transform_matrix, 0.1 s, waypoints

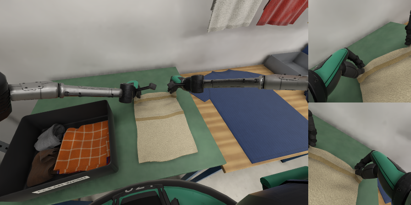R 560 -211 916, 20 18 -96, 98 0 21, 0, tips 15 38 126, 24 51 126, 6 53 126, -10 43 56, -22 42 51. L 563 -27 916, 20 -18 -96, -98 -1 -20, 1, tips 15 -35 125, 23 -50 125, 8 -51 127, -10 -43 56, -22 -42 51. Base. Head -11 49. Camera 89 -16 1410, 63 -13 -77, -20 -98 1
right matrix: -0.038 0.978 0.203 0.560 0.984 0.002 0.178 -0.211 0.174 0.207 -0.963 0.916; gripper: 0.000; thumb: 0.015 0.038 0.126; index: 0.024 0.051 0.126; middle: 0.006 0.053 0.126; ring: -0.010 0.043 0.056; little: -0.022 0.042 0.051
left matrix: -0.028 -0.979 0.202 0.563 -0.984 -0.009 -0.177 -0.027 0.175 -0.204 -0.963 0.916; gripper: 0.001; thumb: 0.015 -0.035 0.125; index: 0.023 -0.050 0.125; middle: 0.008 -0.051 0.127; ring: -0.010 -0.043 0.056; little: -0.022 -0.042 0.051
base: 0.000 0.000 0.000
head: -0.199 0.848

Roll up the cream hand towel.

right matrix: -0.038 0.980 0.195 0.560 0.984 0.002 0.177 -0.211 0.173 0.199 -0.965 0.915; thumb: 0.016 0.056 0.120; index: 0.022 0.043 0.123; middle: 0.006 0.045 0.122; ring: -0.010 0.042 0.056; little: -0.021 0.042 0.051
left matrix: -0.026 -0.981 0.193 0.562 -0.984 -0.009 -0.177 -0.028 0.176 -0.195 -0.965 0.916; gripper: 0.000; thumb: 0.016 -0.053 0.119; index: 0.022 -0.045 0.123; middle: 0.006 -0.042 0.122; ring: -0.011 -0.043 0.056; little: -0.021 -0.040 0.053
head: -0.199 0.842
